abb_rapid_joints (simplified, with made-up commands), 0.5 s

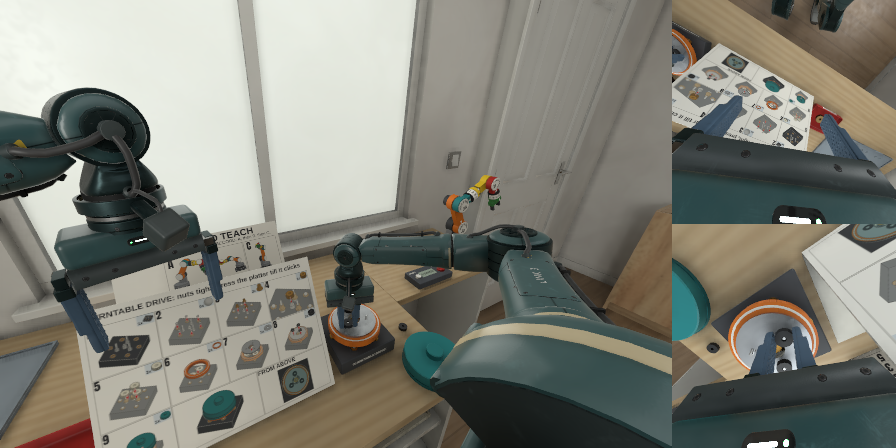R joints 76 73 -88 100 84 -79 60, 426 -404 95, 0 0 -100, 54 84 0, 24. L joints 110 2 -82 78 -72 102 -100, 412 -65 356, 0 0 -100, 0 100 0, 110. Torso joints 392. Base. Camera 97 -62 575, 68 -62 -40, -67 -74 0
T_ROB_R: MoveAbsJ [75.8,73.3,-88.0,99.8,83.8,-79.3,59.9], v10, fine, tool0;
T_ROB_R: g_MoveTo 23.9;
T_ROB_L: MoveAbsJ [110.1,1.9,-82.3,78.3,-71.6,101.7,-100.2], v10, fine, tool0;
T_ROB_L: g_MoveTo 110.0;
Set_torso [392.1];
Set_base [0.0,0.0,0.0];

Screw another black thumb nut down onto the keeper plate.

T_ROB_R: MoveAbsJ [74.6,73.3,-86.7,99.9,83.5,-79.3,116.6], v20, fine, tool0;
T_ROB_R: g_MoveTo 18.1;
T_ROB_L: MoveAbsJ [110.2,1.9,-82.3,78.2,-71.6,101.8,-100.3], v10, fine, tool0;
Set_base [-0.1,0.0,0.0];
